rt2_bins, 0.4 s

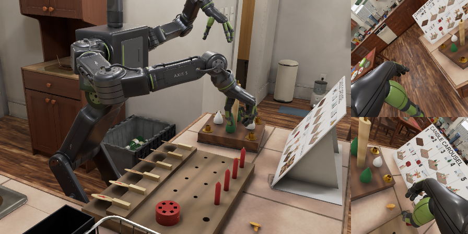R 589 -169 147, -1 0 -100, 79 62 0, 33, tips 15 23 124, 23 71 125, 6 71 125, -10 40 66, -21 39 60. L 340 340 321, 0 0 -100, -100 0 0, 96, tips 15 12 123, 21 -106 124, 4 -106 125, -13 -107 122, -28 -104 102. Base. Camera 813 -1186 563, -37 85 -37, 91 41 3

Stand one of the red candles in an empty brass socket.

0 154 81 114 129 128 119 167 128 128 128 128 128 128 128 128 128 128 128 128 128 128 128 128 128 128 128 128 128 0 128 128 128 128 128 128 128 128 128 128 128 128 128 128 128 128 128 128
